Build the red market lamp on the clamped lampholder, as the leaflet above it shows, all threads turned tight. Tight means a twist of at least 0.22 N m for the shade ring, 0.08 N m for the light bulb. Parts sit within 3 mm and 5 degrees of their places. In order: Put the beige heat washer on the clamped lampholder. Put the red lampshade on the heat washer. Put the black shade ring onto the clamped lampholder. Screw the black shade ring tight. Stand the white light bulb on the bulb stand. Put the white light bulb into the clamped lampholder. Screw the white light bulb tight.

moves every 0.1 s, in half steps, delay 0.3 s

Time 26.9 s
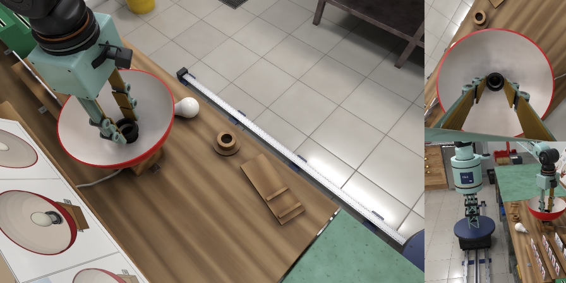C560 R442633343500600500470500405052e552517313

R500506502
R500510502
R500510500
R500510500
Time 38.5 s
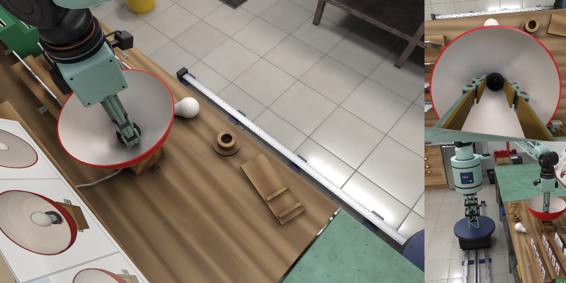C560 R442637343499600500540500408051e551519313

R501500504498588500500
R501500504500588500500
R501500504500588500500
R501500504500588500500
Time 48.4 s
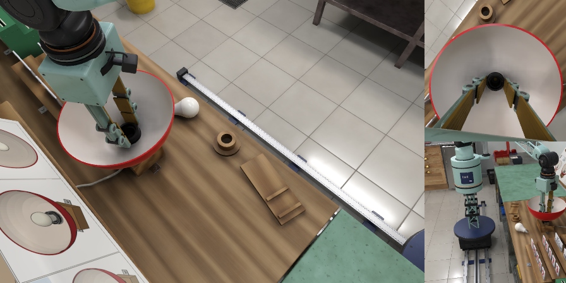C560 R441637343499600501466500406051e551519313

R507500503498588500500
R507500503498588500500
R506500503498590500500
R506500503498590500500
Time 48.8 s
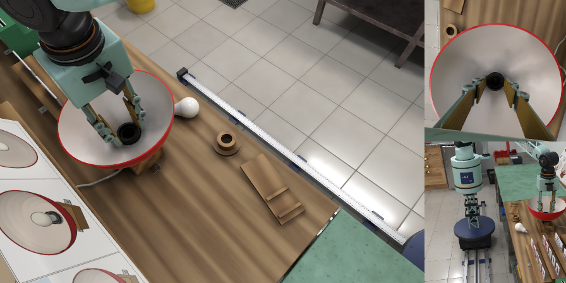C560 R441638343500600501417500444051e551519313

R506500503500590500500
R506500503500588500500
R506500503500588500500
R506500503500588500500
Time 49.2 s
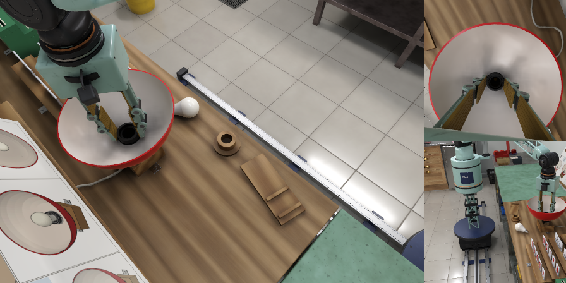C560 R442638343500600500400500504051e551520313

R506500503500590500500
R506500503500590498500
R504500503500590498500
R504500503500588498500
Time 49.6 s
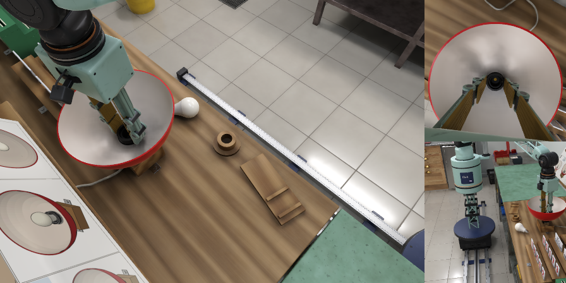C560 R442638343500600500421500561051e551519313

R504500503500588498500
R503500505500582498500
R503500505500554498500
hold
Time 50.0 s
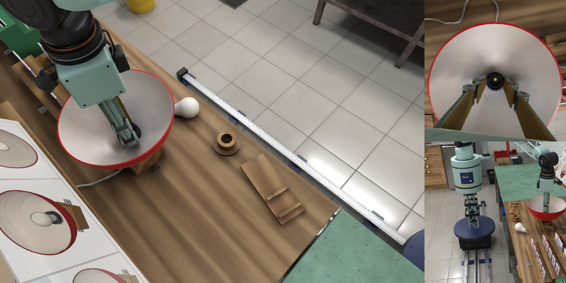C560 R442638343500600500472500596051e551519313

hold
R503500505500502500500
hold
hold
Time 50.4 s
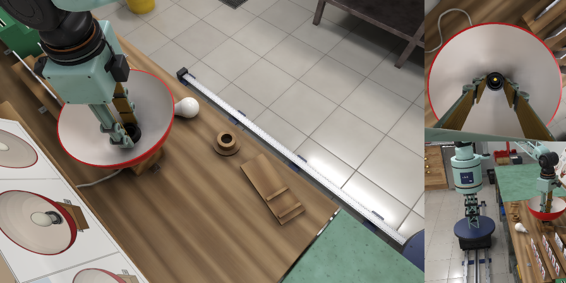C560 R442638343500600500503500600051e551520313

R500500500
hold
hold
hold
R500500500
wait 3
R500500500500500500510
R502500502
R503500505500496498500
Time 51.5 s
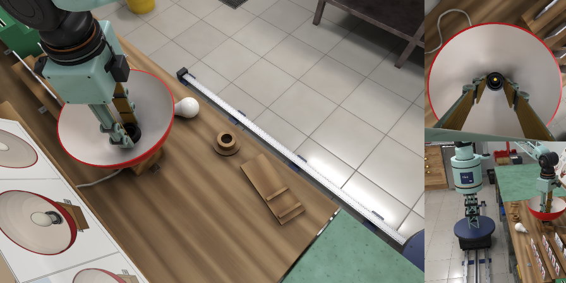C560 R442638343500600500504500600051e551520313

R503500505500484498500
R502500500500468500500
R500500500500446500500
R500498500500426500500
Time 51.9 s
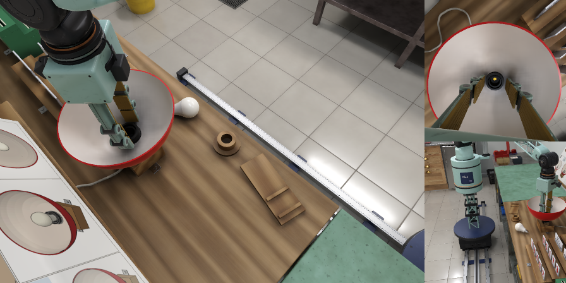C560 R442638344501600500499500600061e551520314

R500502500500418500500
R500500500500416500500
R500498500500416500500
R500502500500416500500
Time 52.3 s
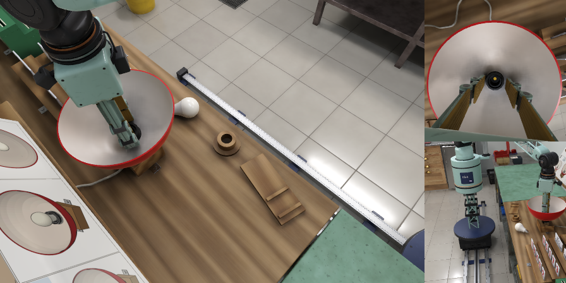C560 R442638344500600500454500589061e551520313

R500500500500416500500
R500500500500416500500
R500500500500416500500
R500500500500416500500
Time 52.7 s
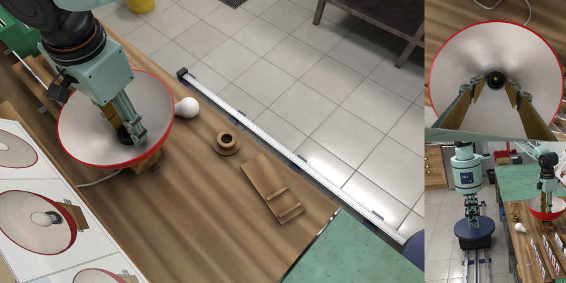C560 R442638344500600500412500547061e551519313

R500498502500416500500
R500502500500418500500
R500502500500418500500
R500500500500416500500
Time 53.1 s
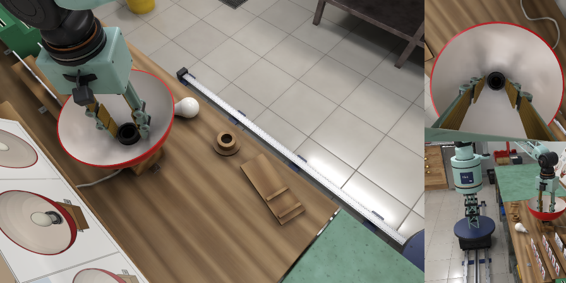C560 R442638344500600500401500489061e551519314

R500500500500416500500
R500500500500416500500
R500500500500416500500
R500500500500416500500
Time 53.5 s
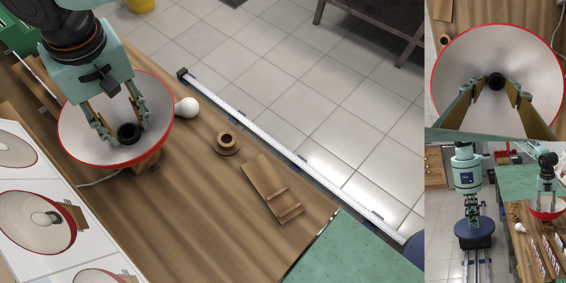C560 R442638344500600500424500435061e551519314

R500500500500418500500
R500500500500418500500
R500500500500416500500
R500500500500416500500
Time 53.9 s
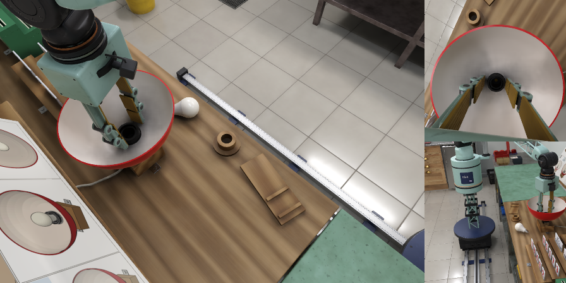C560 R442638344500600500474500403061e551519314

R500500500500416500500
R500500500500416500500
R500500500500416500500
R500500500500416500500
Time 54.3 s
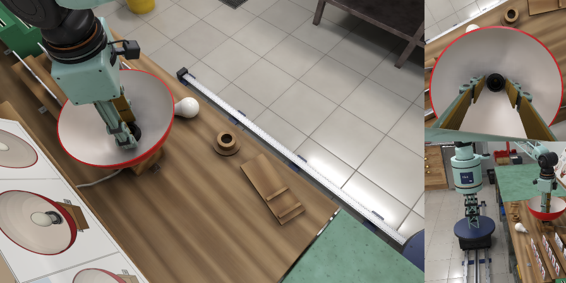C560 R442638344500600500534500406061e551519314

R500500500500416500500
R500500500500416500500
R500500500500416500500
R500500500500416500500
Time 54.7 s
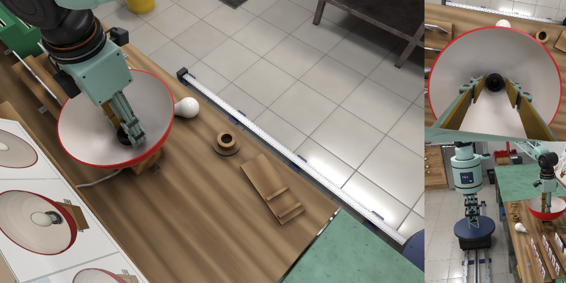C560 R442638344500600499581499442061e551520314

R500500500500418500500
R500498500500418500500
R500500500500416500500
R500500500500422502500
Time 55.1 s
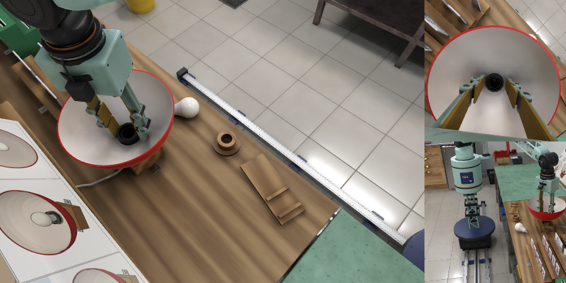C560 R442638344501600500600499498061e551521314

R500500500500450502500
R500498502500480500500
hold
R500502500
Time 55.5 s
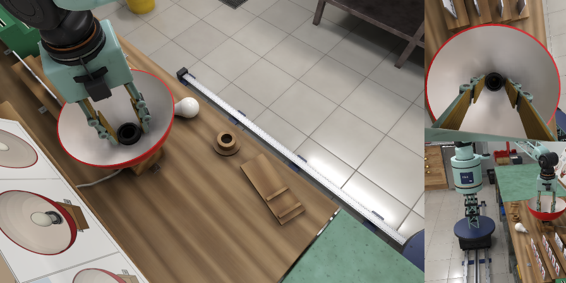C560 R442638344500600500588500547062e551520314

R500500500500502500483
hold
R500500500500504500500
R500500500500516500500
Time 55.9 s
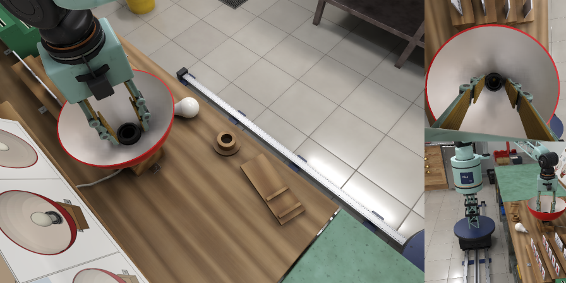C560 R442638344500600500588500548061e551520314

R504500501500532500500
R506500501500554498500
R504500501500574498500
R504500501500584500500
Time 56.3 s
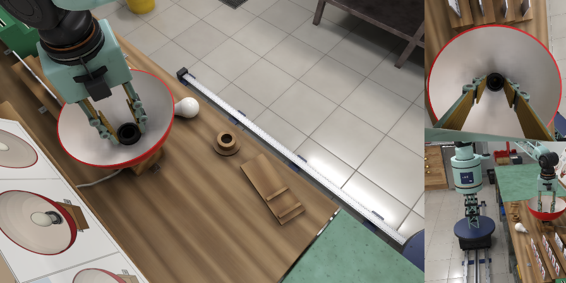C560 R441638343500600500592500538051e551520314

R504500501500584498500
R504500503500584498500
R504500503500584500500
R504500503500584500500
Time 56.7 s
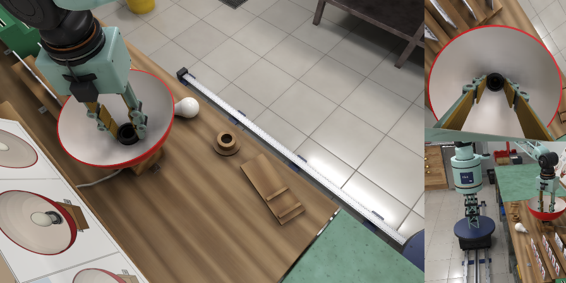C560 R442638343500600500599500485051e551520314

R504500503500584500500
R502500502500586500500
R502500502498586500500
R502500502498584500500
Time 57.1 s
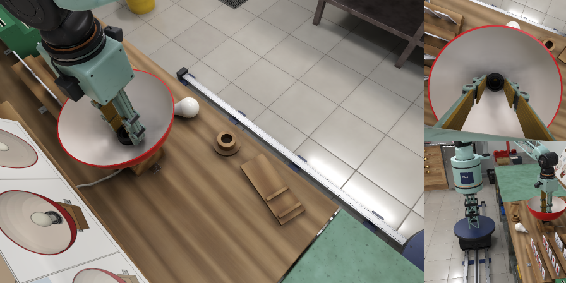C560 R442638343499600500574500432051e551519314

R502500502500584500500
R501500504498584500500
R501500504498584500500
R501500504500584500500
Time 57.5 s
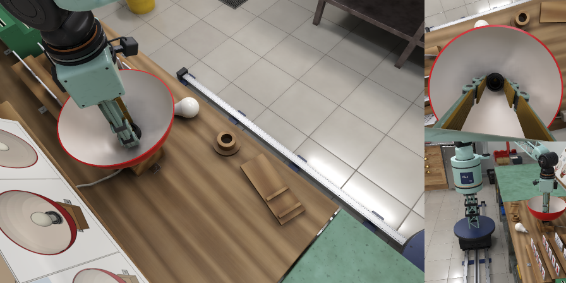C560 R442638343499600500530500405051e551519313

R501500504498586500500
R501500504498586500500
R501500504500584500500
R501500506500584500500
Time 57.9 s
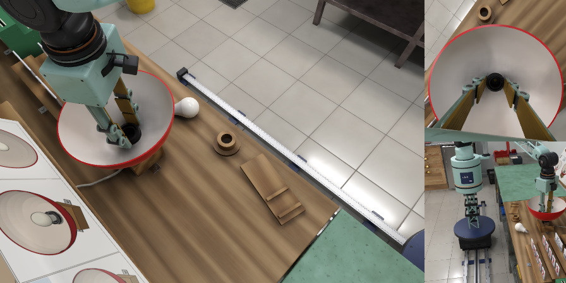C560 R442638343500600500464500407051e551519313

R501500506500584500500
R503500507500584500500
R503500507500584500500
R503500507500586500500
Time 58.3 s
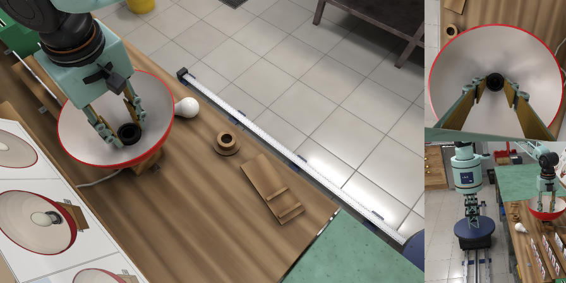C560 R442638343500600500418500443051e551520313

R503500507500586500500
R503500507500584500500
R505500507500584500500
R505500507502584500500
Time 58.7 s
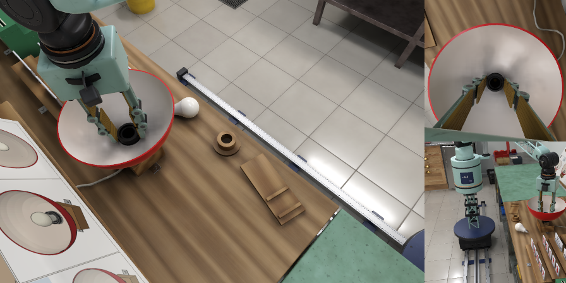C560 R442638343500600500400500499051e551520313

R505500507502586500500
R505500507502586500500
R505500507502582498500
R505500507502572498500
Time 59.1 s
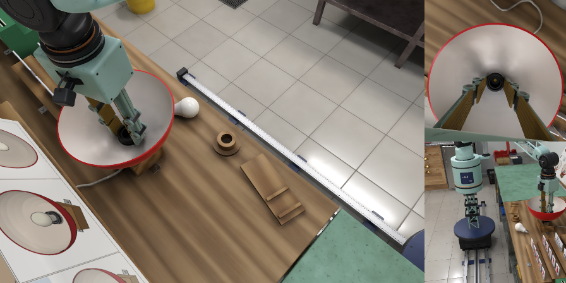C560 R441638343500600500412500548051e551520313

R507500507500558498500
R507500505500544498500
R507500505500534498500
R505500505502526498500
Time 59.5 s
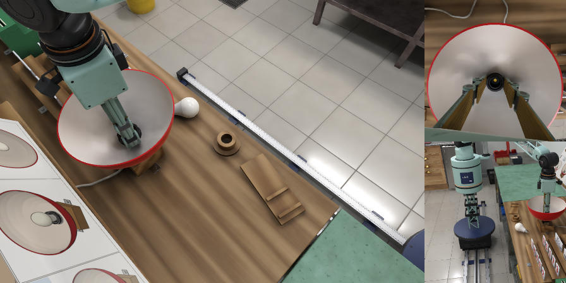C560 R441638343500600500453500589051e551520313

R505500505502518498500
R503500505
R501500504500508498500
hold
